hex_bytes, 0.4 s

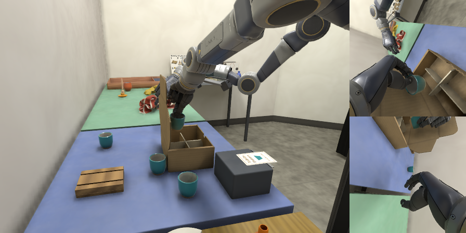R -73 260 982, -61 79 13, -24 -3 -97, 36, tips 15 21 124, 24 72 125, 6 72 125, -10 40 66, -21 40 60. L 6 227 704, -38 92 7, -2 7 -100, 0, tips 15 -39 124, 24 -53 125, 7 -50 124, -10 -43 56, -22 -42 51. Base. Camera 374, 0 32 95, 100 1 0

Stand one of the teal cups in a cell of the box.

7FD7F47FA8008008009E78008008008008008008008008008008008008008008007CA6FE87380E7FC81DFFF800800800800800800800800800800800800800800800800800800
